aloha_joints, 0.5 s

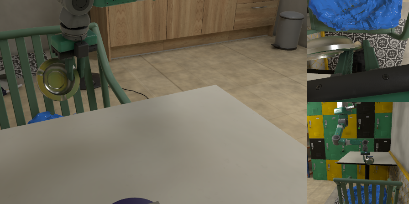R joints 70 52 -105 106 38 -88 87, 433 -70 815, 13 -14 -98, -71 -70 0, 20. Torso joints 221. Base. Camera 154 732 1184, 6 -87 -49, -100 -8 1
[1.223, 0.906, -1.831, 1.847, 0.671, -1.538, 1.519, 0.18, 0.221, 0.000, 0.000, 0.000]

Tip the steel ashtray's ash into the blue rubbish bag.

[1.141, 0.840, -1.672, 1.854, 0.988, -1.702, 1.563, 0.00, 0.221, 0.000, 0.000, 0.000]
